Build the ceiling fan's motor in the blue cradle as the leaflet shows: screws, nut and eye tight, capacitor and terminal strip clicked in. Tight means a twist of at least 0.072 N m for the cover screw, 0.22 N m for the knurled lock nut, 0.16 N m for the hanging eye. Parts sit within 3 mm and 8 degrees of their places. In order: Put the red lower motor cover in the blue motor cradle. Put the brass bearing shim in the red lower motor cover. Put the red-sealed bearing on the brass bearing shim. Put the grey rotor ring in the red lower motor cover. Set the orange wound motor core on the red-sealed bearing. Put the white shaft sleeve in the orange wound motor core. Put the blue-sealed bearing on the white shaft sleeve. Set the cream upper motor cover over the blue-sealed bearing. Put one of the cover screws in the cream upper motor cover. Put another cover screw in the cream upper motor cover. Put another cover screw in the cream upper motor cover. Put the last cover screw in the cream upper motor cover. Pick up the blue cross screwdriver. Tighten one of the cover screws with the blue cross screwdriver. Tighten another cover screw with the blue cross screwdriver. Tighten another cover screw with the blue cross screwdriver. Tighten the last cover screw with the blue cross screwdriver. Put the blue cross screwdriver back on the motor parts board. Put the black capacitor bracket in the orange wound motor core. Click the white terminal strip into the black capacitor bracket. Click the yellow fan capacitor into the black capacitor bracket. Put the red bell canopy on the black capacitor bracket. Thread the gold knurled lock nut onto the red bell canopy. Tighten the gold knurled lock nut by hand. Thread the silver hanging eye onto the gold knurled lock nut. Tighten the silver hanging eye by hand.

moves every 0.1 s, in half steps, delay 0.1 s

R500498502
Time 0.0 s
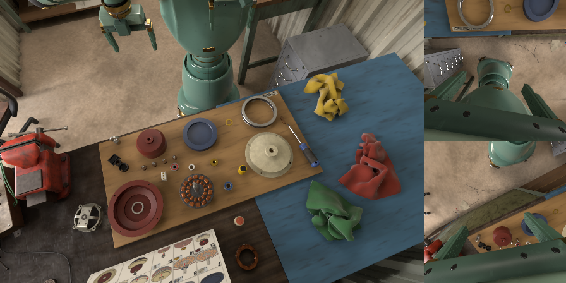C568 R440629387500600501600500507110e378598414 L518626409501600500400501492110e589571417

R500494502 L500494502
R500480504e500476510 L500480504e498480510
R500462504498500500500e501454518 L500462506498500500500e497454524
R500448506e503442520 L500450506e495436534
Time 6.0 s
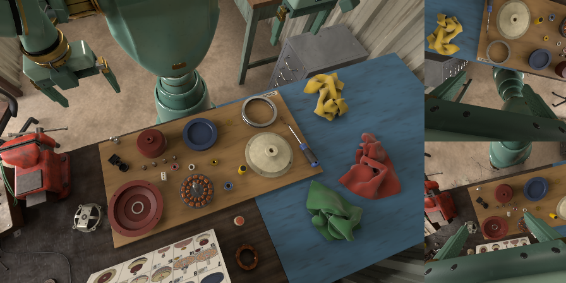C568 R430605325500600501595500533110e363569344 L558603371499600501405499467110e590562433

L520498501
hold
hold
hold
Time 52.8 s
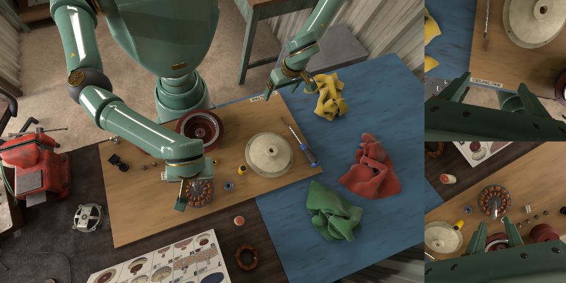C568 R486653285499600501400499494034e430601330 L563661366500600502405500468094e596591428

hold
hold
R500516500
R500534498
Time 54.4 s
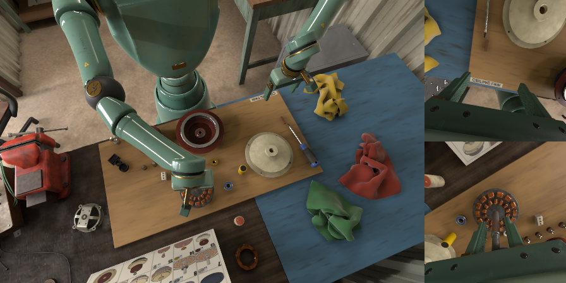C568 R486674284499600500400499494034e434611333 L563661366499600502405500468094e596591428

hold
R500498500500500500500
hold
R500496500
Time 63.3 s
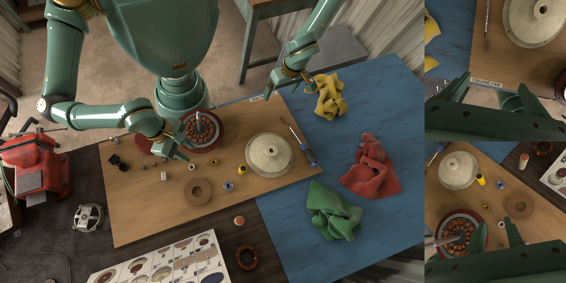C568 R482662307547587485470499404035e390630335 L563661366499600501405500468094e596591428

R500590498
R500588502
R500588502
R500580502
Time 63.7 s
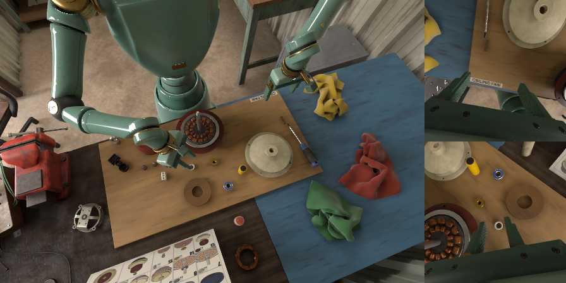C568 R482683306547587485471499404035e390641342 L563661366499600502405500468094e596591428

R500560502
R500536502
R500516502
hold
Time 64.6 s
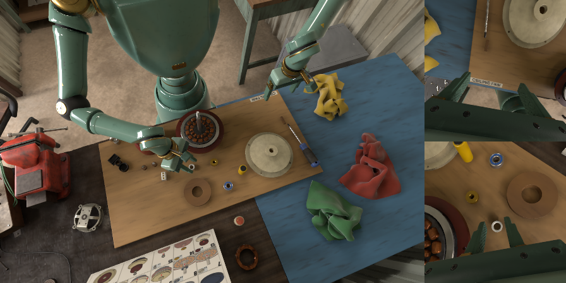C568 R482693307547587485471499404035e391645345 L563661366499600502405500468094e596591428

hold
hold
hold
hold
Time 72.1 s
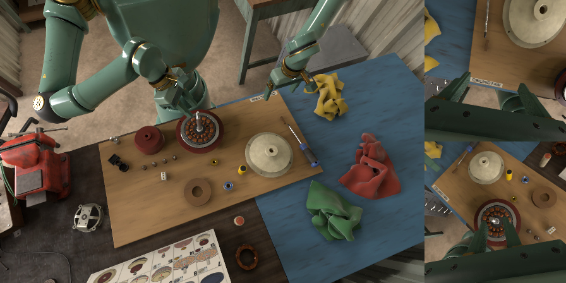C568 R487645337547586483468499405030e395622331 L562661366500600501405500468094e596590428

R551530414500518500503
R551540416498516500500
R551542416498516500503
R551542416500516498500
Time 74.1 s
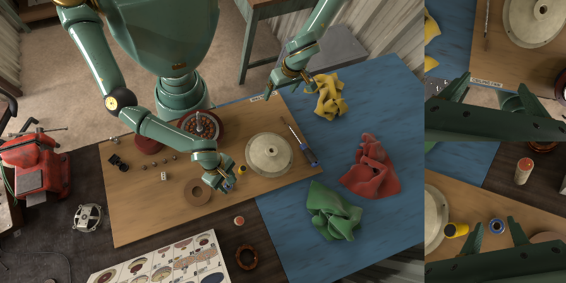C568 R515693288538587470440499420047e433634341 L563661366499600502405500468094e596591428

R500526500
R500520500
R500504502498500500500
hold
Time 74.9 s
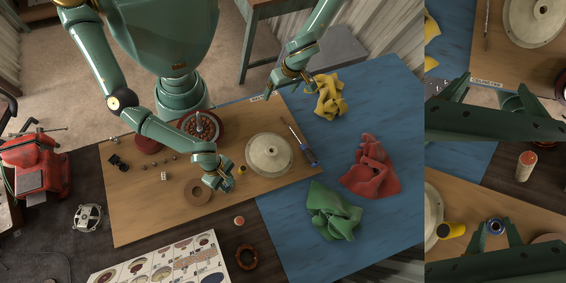C568 R515696288539587470440499420034e434635342 L563661366499600502405500468094e596591428

hold
R500494500
R500476500
R498452502
R496424506
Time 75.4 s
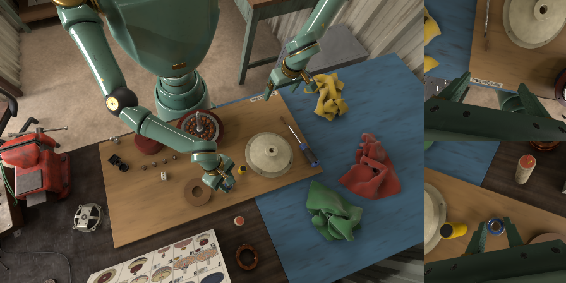C568 R516693288539587470440499420034e434635342 L563661366499600502405500468094e596591428

R492406512
R483404533
R472414553
R462428569
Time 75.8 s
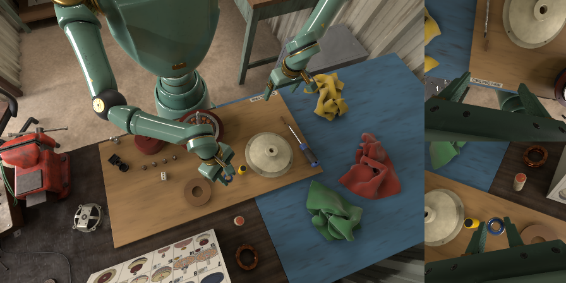C568 R513675292539586469440499420034e427631337 L563661366499600502405500468094e596591428

R459438577
R457444582
R457444584
R459446583
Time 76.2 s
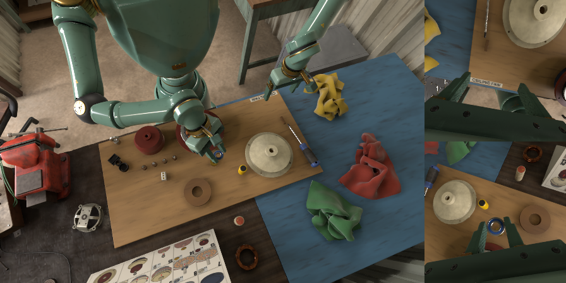C568 R504660310540586469440499420034e413630334 L563661366499600502405500468094e596591428

R459446583
R459444583e480474487
R457446584e484468487
R457452584e487460484
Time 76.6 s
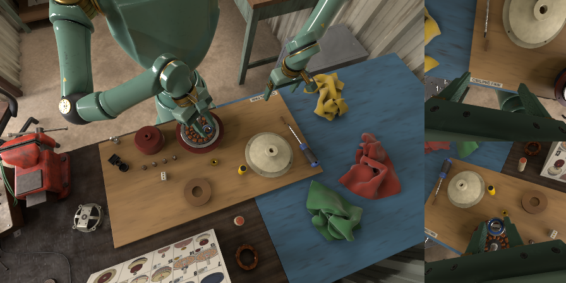C568 R496648328540586469440500420034e408625331 L563661366499600502405500468094e596591428

R461466577e490460486
R474498553e494488496
R487524524
R496526508
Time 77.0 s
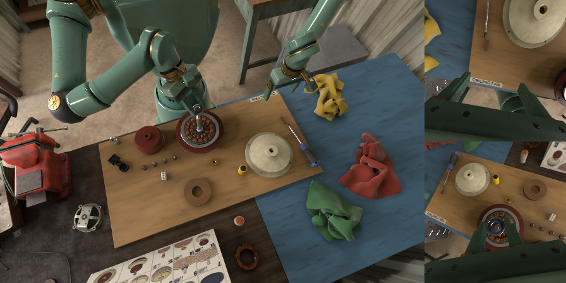C568 R491645339540586469440500420034e406620330 L562661366499600501405500468094e596590428

hold
hold
hold
R498508502
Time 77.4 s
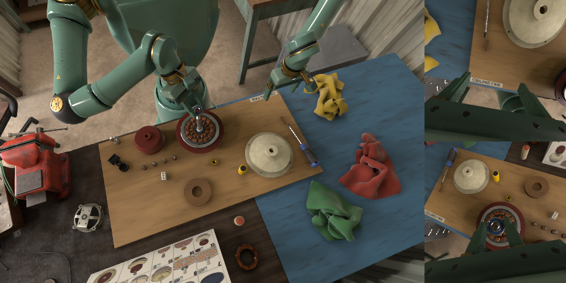C568 R490647339540587470440500420034e406623330 L562661366499600502405500468094e596590428

R498520502
R500532502
R500536502
R500536502
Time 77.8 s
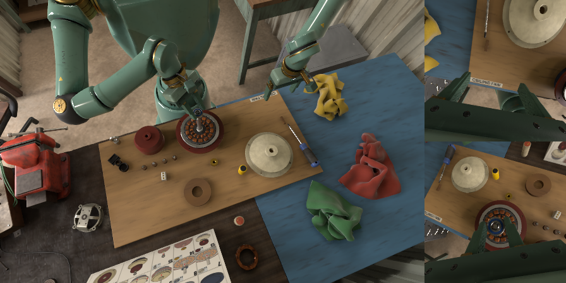C568 R490652340540587470440500420034e405626332 L562661366499600502405500468094e596590428

R498534500
R498538500
R500546502
R500558502
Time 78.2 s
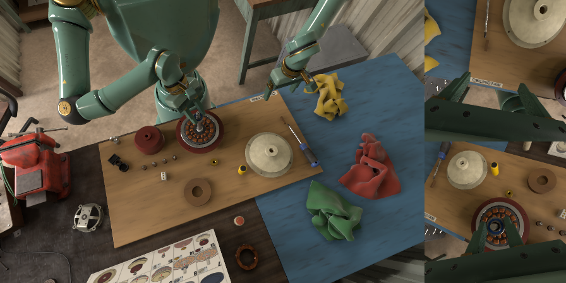C568 R490661340540587470440500420034e403632334 L562661366499600502405500468094e596590428

R500568500
R498564500
R498552500e487534524
R500536500
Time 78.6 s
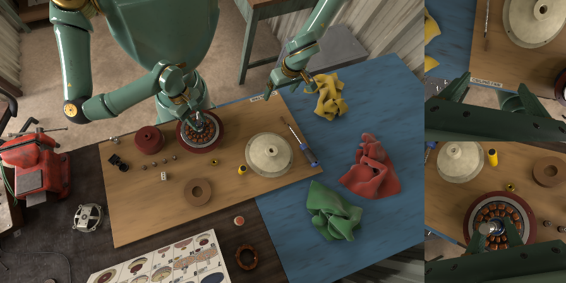C568 R490674340539587470440499420034e400639339 L562661366499600502405500468094e596590428

R500524502
R500512502
hold
hold
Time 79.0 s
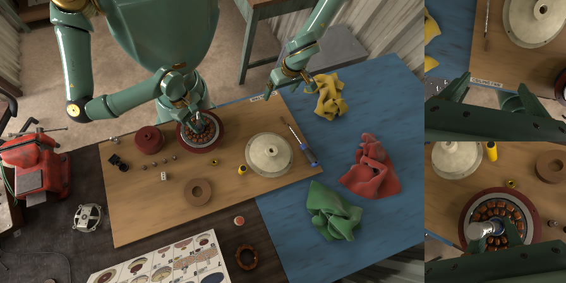C568 R490679340540587469440499420034e399643342 L562661366500600501405500468094e596590428

R500500500500500500507 L497506484506516498497
R498498502 L495514464512532496490
R490480506 L492524440520552493500
R478460513 L491530422526570489493
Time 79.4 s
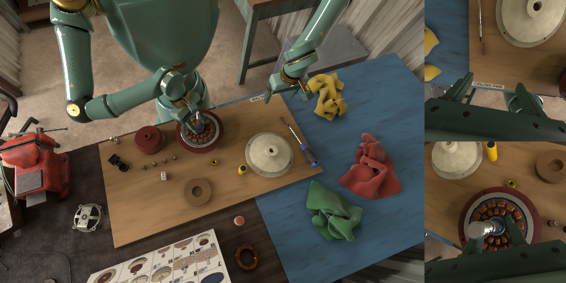C568 R490678340539587470440499420041e399643342 L562664361502600507402503483084e595590421

R460442515502500502500 L489532412530578487500
R440436514504500504500 L489534406532582487493
R418454497508500510500 L491534406530582489500
R401480479513500518500 L493534404530584489493
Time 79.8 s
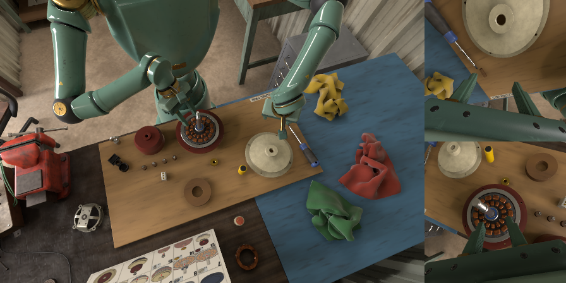C568 R480666343538588471440500420041e394637338 L560671342519595524409508540070e581594395

R395492472515500520500e410458503 L493534404528582487500
R393496470515500520500 L493534410526576487500
R391496470513500520500 L494536438518554491500
R393494470513500520500 L497534468508530494500
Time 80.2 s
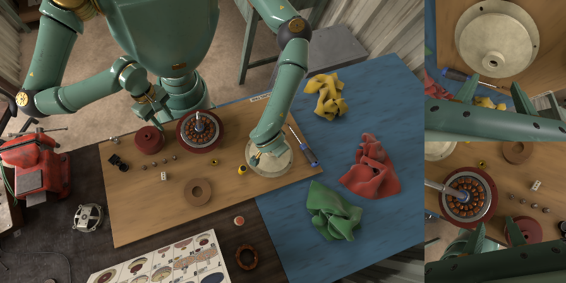C568 R458665337527594480440500420041e376628339 L558678323540588527445500583063e559606376

R393494472515500520500 L502522488
R393494470515500520500
R393494468515500520500
R393494470515500520500
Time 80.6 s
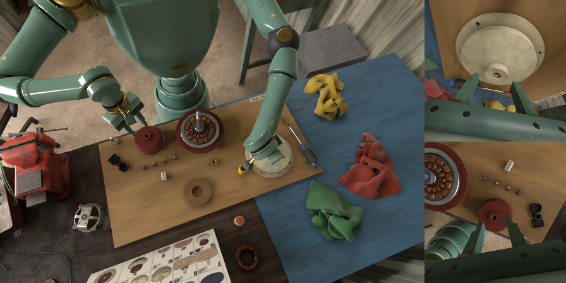C568 R436664331514598490440500420041e359618345 L558682321544586525452499587063e552611373

R399494471513500518500
R413494475511500516500
R435496482508500514500
R462498489
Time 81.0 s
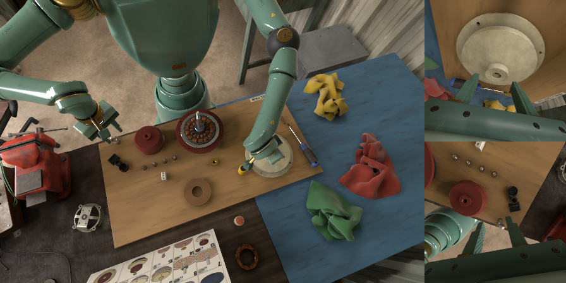C568 R416663325502600498440500420041e349611352 L558682321544587524452500588063e552610373

R482500497502500504500
hold
R498498500
R500498500
L500500500
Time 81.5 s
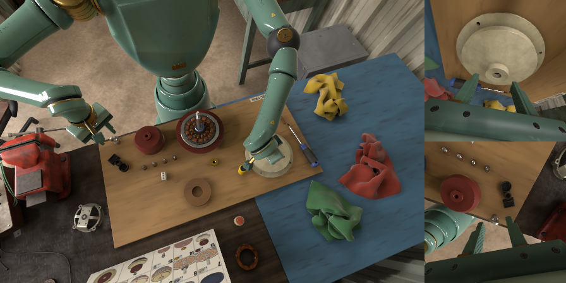C568 R412662324500600500440500420041e347609354 L558682321544587524452500587063e552610373

L500510500
L500520500
L500524502
L500522502
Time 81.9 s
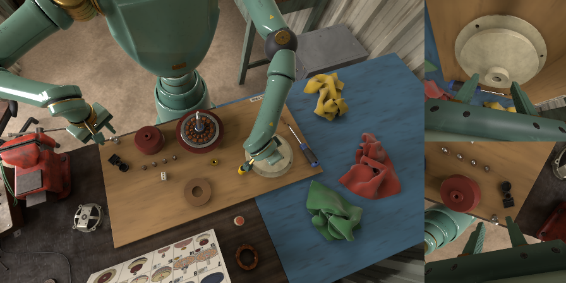C568 R412662324500600500440500420041e347609354 L558685320544587524452500587063e551612373

L498512500500502500500
L498504500
hold
hold
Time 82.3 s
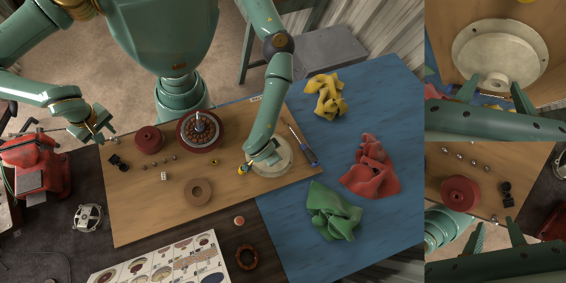C568 R412662324500600500440500420041e347609354 L558687320544587524452500588063e550614373

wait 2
L500498500500500500460
L500498500500500500460
L500498502500500500460
L502502502500500500490
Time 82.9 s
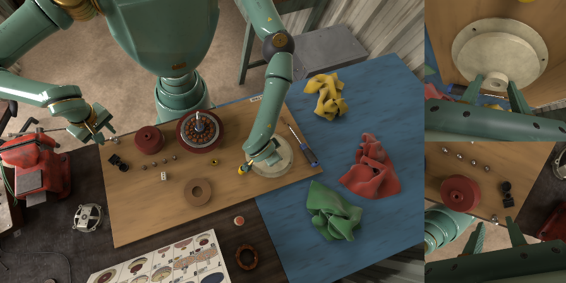C568 R412662325500600500440500420041e347609354 L558687320544587524452500588044e549614373

L502490502500500500490
L502470502500500500490
L500438500
L498408500
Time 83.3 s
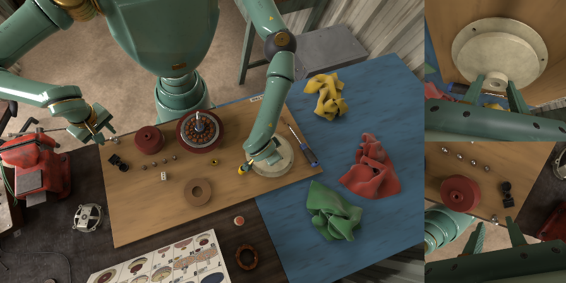C568 R413663324500600500440500420041e347609354 L558685321544587524452500588045e551612373

L498390500
L500386500e518426503
L492388504e510422502
L480388509
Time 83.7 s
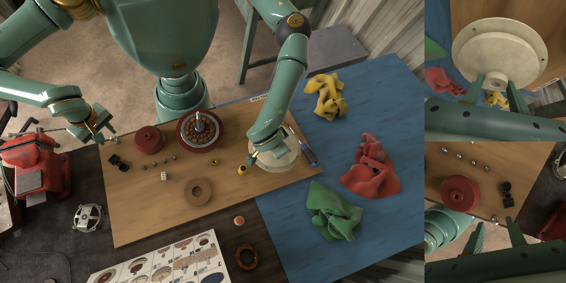C568 R413663324500600500440500420041e347609354 L558662321544587524452500588045e557595375

L458400513500518500500
L437420518500550500500
L417446525502570500500
L403462529502572500500
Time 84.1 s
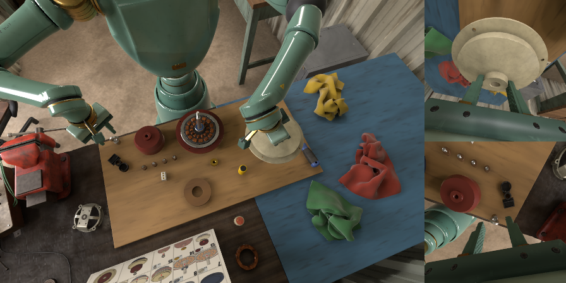C568 R412663324500600500440500420041e347609354 L551645323547587516467500594045e559585377

L397472532502570500500
L395476532500570500500
L393476532500570500500
L395476532500568500500e484506489
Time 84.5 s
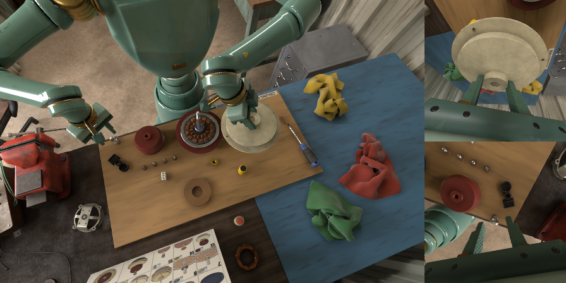C568 R412663324500600500440500420041e347609354 L530639329550586491519500598045e560581378

L393478530502568500500
L391478532502570500500
L391480532500570500500
L391484534500572500500
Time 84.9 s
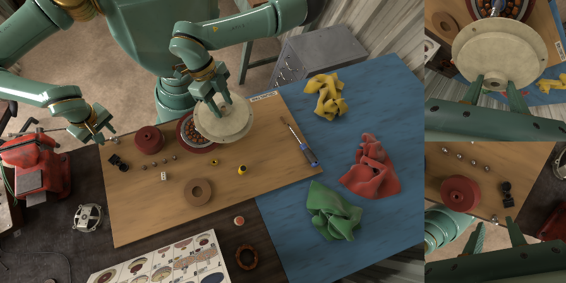C568 R413662324500600500440500420041e347609353 L505634337537587466569499573045e554583374

L415504527500556500500
L454534514500528502500e484552487
L486552504e492558492
L498552502
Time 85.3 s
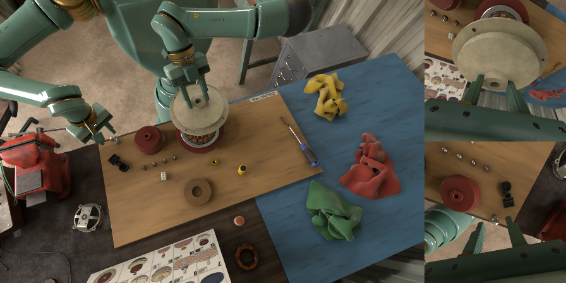C568 R412662324500600500440500420041e347609354 L491636341525587457588499548045e550589371

L498544504
L498538504
L498528502
hold
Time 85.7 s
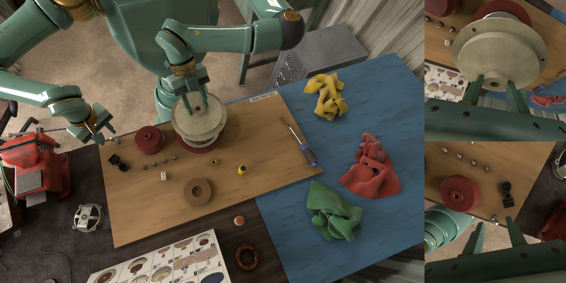C568 R412662324500600500440500420041e347609354 L491647341524587457588499548045e550598371

L500500502
L500496502
hold
hold
L498498500498500498500
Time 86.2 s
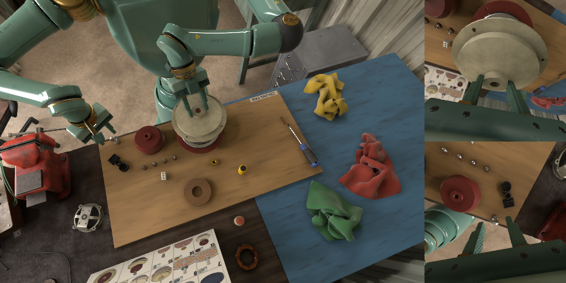C568 R412662324500600500440500420041e347609354 L491649341524587457588499548045e550600371

L496502500498498498500
L496512502
L498522502
L500530502
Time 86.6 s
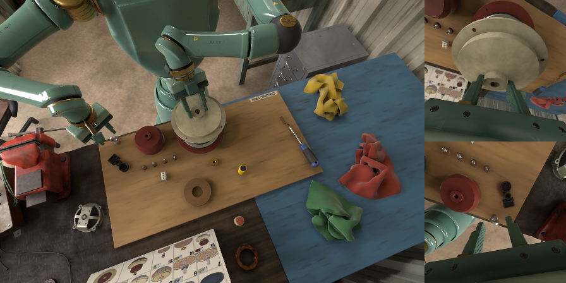C568 R412662324500600500440500420041e347609354 L490651341525586456587499548045e549600371

L500534502e500540506
L500532502e500538506
L500530502
L500534502
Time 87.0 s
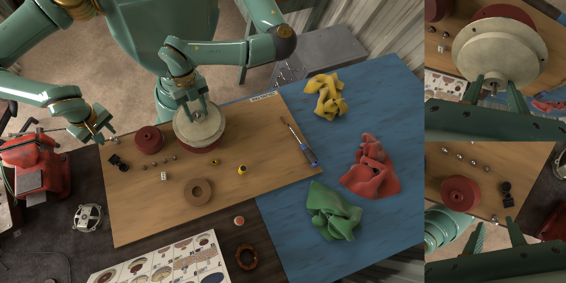C568 R412663324500600500440500420041e347609354 L490658341525586456588499548045e549608372

L500542502
L500546502
L500544502
L500536502
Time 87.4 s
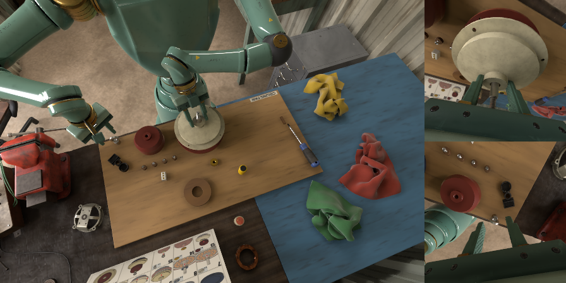C568 R412662324500600500440500420041e347609354 L490668341525586456588499548045e548615373

L500526502
L500514502
hold
hold
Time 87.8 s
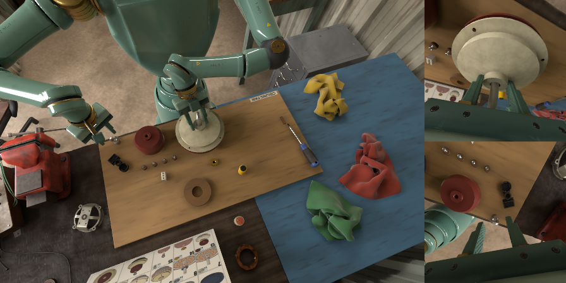C568 R412662324500600500440500420041e347609354 L490673341525586456588499548045e548620375

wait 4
L500494502
hold
hold
hold
